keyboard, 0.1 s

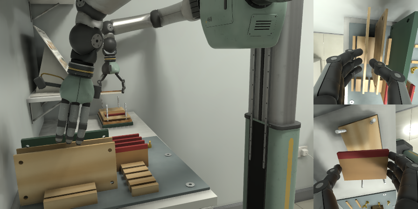R -238 216 1409, 1 100 -5, 99 -1 12, 100, tips 0 -64 145, 23 55 147, 0 55 146, -23 54 146. L -218 204 639, -24 97 -7, -30 0 95, 14, tips 0 17 145, 23 -15 147, 0 -15 147, -23 -15 147. Base. Camera 1236, -1 21 98, 100 3 0

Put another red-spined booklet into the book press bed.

R> a2 f12 w6 q3 x15 thumb 0 -1 0
